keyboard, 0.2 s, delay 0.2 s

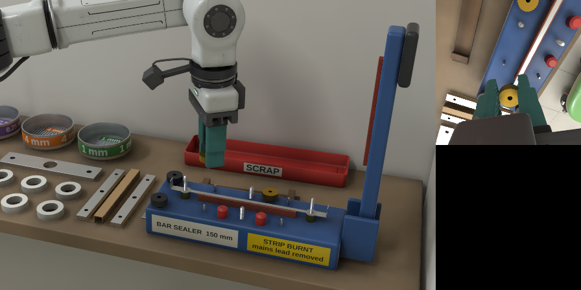R 3 494 883, 1 100 1, 30 0 -95, 24. Camera 618, 1 48 88, 100 -3 0

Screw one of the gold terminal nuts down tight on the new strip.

> a5 f8 s1 q4 x24
